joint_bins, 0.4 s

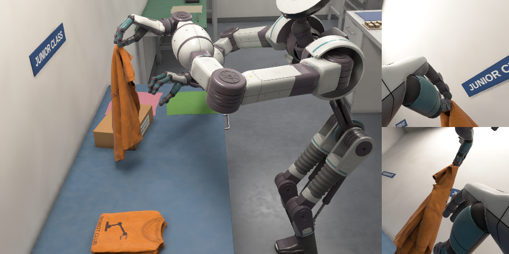R joints 79 63 -72 124 -46 -27 114, 719 -104 1064, 71 49 -50, 41 28 87, 60, tips 21 18 153, 30 98 154, 6 98 155. L joints 120 25 -78 106 3 -102 76, 846 29 1369, 77 29 -57, -54 -19 -82, 0, tips 23 -52 153, 31 -70 154, 6 -61 154. Torso joints 454. Base. Camera 759 1588 1892, -9 -86 -51, -99 13 -4

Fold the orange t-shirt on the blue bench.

114 115 133 132 117 89 142 137 128 127 128 128 129 128 128 129 128 128 128 128 128 128 128 128 0 128 128 128 128 128 128 128 128 128 128 128 128 128
